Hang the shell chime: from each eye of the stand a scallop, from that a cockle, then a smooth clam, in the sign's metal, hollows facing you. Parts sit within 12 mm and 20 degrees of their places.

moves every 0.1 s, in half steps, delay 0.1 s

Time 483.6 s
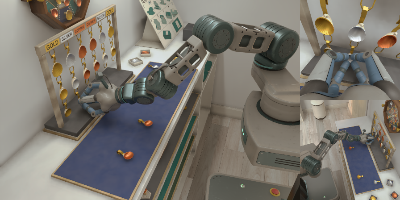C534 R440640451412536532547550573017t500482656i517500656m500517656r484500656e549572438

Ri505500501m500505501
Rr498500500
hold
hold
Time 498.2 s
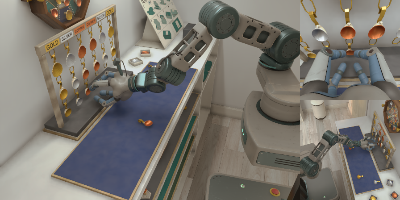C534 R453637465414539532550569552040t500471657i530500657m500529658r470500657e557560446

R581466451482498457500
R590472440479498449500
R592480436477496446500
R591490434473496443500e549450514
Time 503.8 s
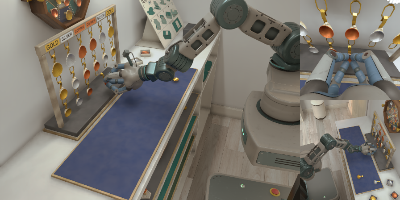C534 R459636483413536534549560563011t500484657i515500656m500514656r485500656e563560455

R494504502
hold
hold
hold
R492494503492504503500
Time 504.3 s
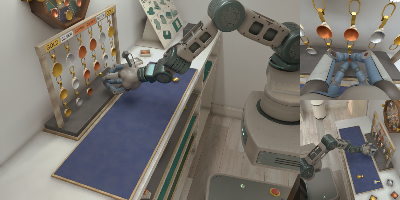C534 R458637484412534534548561563011t500484657i515500656m500514656r485500656e562562456

R485490506486506508500
R481494508489504505500
R483500507
R485506506
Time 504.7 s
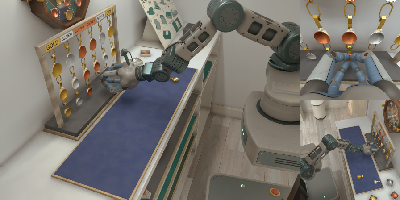C534 R455636485412534534548566558011t500484657i515500656m500514656r485500656e560563457

R489508505e495516503
R494510502
R502510499
R503512498
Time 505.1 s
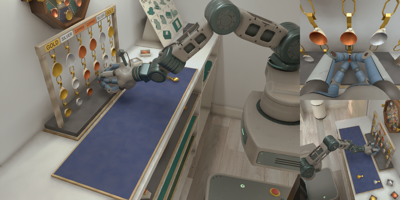C534 R453638486412534534548566558011t500484657i515500656m500514656r485500656e559566457

R506512498
R504508499
hold
hold
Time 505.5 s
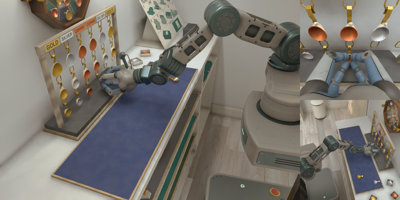C534 R454640485412534534548566558011t500484657i515500656m500514656r485500656e559566457

hold
Rt500506497i492500496m500491495r508500496
Rt500501499i499500498m500498498r502500498
Rt500495500i506500500m500506500r495500500
Rt500493501i509500501m500509501r492500501
Rt500492501i510500502m500511502r491500502
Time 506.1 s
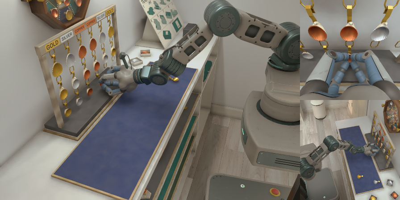C534 R454640485412534534548566558012t500483656i515500656m500514656r484500656e559566457

Rt500496501i506500502
Ri502500501m500503501r498500501
hold
Rm500499500
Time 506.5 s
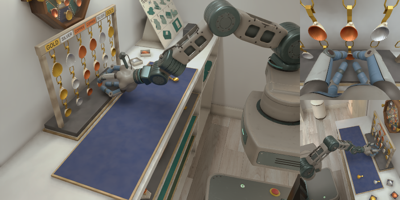C534 R454640485412534534548566558030t500476658i524500658m500524658r476500658e559566457

hold
hold
R509496496t500497500i503500500m500503500r497500500
R523492494497500500500t500494500i506500500m500506500r494500500
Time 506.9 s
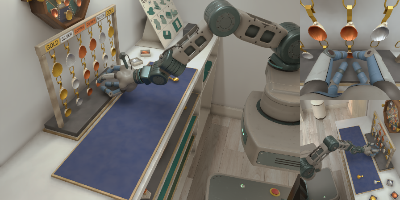C534 R454640485412534534548566558029t500476658i524500658m500524658r476500658e560566457

R542482507492500489500
R556476527487500478500
R571474556482500467500
R580478576476500458500
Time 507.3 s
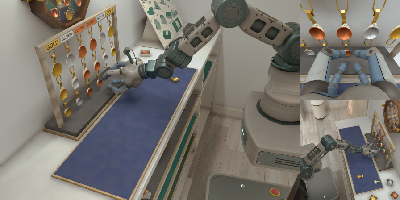C534 R462637487415542532553565554040t500470658i529500658m500529658r471500658e566558459

R582480589475500457500
R581484595475500457500
R578490597475500457500e537480564
R575494601475500457500e520500567
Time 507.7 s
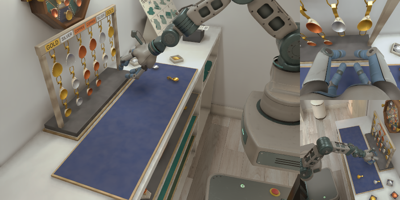C534 R479634505432570524572555544041t500470658i530500658m500530658r470500658e578545472

R575500604475500457500e502508572
R572506603475500457500e486524578
R568514601474502455500
R565524596476502456500
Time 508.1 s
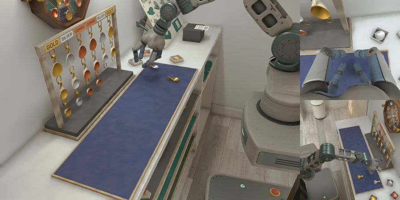C534 R495634526458590509586537535041t500470658i530500658m500530658r470500658e580546487

R548534576481500462500
R534538552485500471500
R518532529493502483500
R508526514497502492500
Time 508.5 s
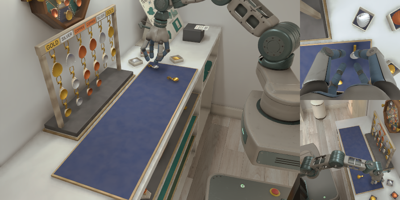C534 R506641542484599496594517531041t500470658i530500658m500530658r470500658e571556501

R502514503
hold
hold
hold
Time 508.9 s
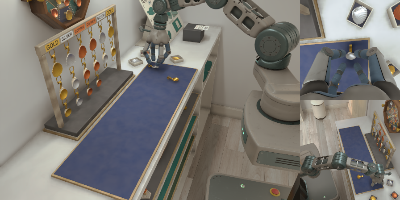C534 R508644543487599494594514530041t500470658i530500658m500530658r470500658e568559503

R501510502t500506500i494500500m500494500r506500500
R503520500502504499500
R504524499t500506500r506500500
R502520499500502500500t500503499i496500499m500496499r504500499
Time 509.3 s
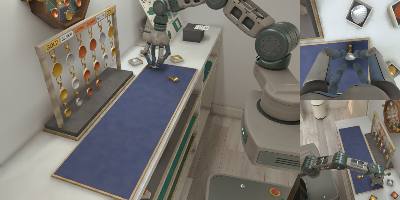C534 R508647543487599495595513528031t500475658i525500658m500525658r475500658e568560503

R501516502t500506498i492500497m500492497r509500497
R500510500t500501500i499500500m500498500r501500500
hold
Rr497500501
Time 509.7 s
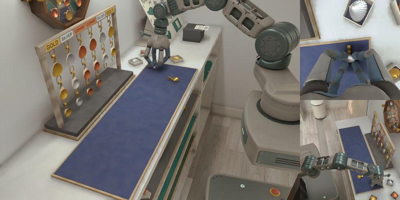C534 R508650544487599495595514528022t500479657i520500656m500520656r480500656e568560504

R500502500t500504501m500496501r504500501
Rt500505500r505500500
Rt500500499m500495500
Rt500502498i495500499m500496498r503500498
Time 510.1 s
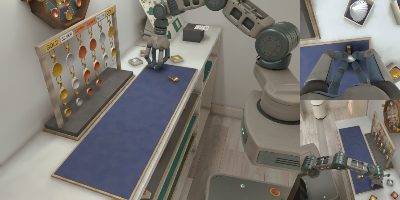C534 R508650543487599495595514528021t500480658i523500657m500520658r480500658e568560503

Rt500505497i491500496m500493495r505500496
Rt500505498m500495496
Rt500505499m500496498r504500498
Rt500503499i496500498m500496498r505500498
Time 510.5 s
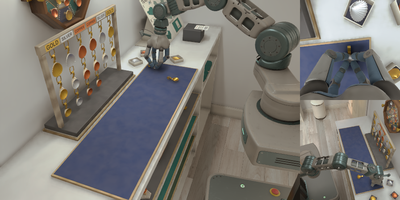C534 R508650543487599495595514528013t500483656i516500655m500515655r484500655e568560503

Rt500504499i496500499m500495498r506500498
Rt500504498i494500498m500493497r507500497
Rt500505498i493500497r508500496
Ri494500497
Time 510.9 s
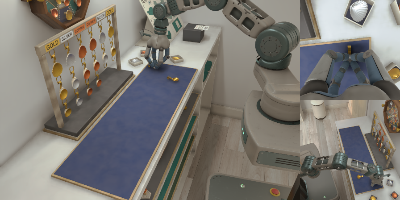C534 R508650543487599495595514528012t500484656i515500655m500515655r485500656e568560503

R500500500
R500494500
R498484497
R494472492501500502500e507494493
R483464475506498513500e521476478
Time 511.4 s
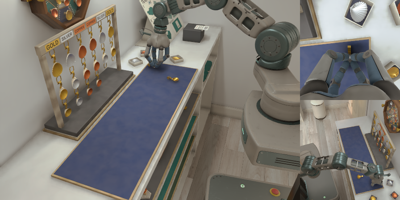C534 R508648543487599495595514528012t500484656i515500655m500515655r485500656e568560503

R470458457513498525500e539456458
R454460434521498537500
R442466421525498546500
R438476414527498549500
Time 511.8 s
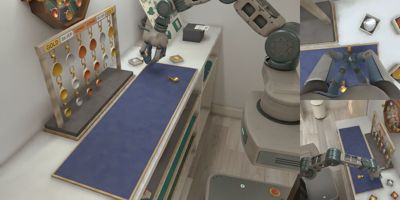C534 R500640533467594506590530532012t500484656i515500655m500515655r485500656e575552495

R435484414528498551500
R430492414528496551500
R427496417528498551500e494512439
R423500422531498551500e472534442
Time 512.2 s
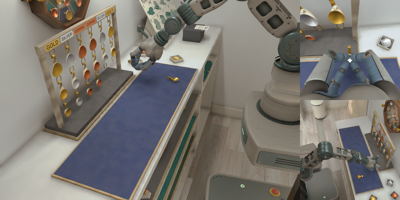C534 R485636515435573521574553542012t500484656i515500655m500515655r485500656e581546480

R424506426531498551500
R434510444525500543500
R445512463520500532500
R460510481515500521500
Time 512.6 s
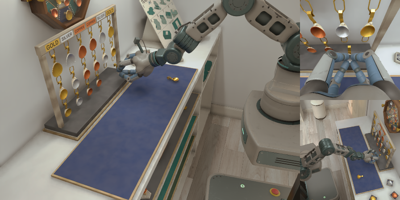C534 R468636501415540533552566555012t500484656i515500655m500514655r485500656e571557467

R475508493508500511500
R487504499
R494502502
R498502501
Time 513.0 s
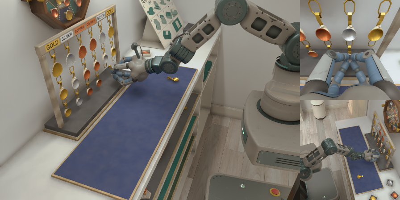C534 R465637500413535534549566557012t500484656i515500655m500514655r485500656e568561466

hold
hold
R491494504497500502500
R481490508495500503500
R480494509
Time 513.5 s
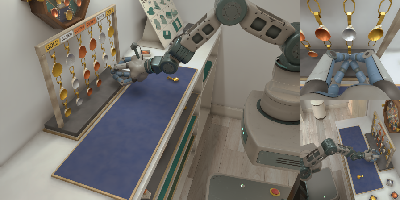C534 R464637500412534534548567556012t500484656i515500655m500514655r485500656e567561467

R482500510
R485506506
R488510504
R496512501
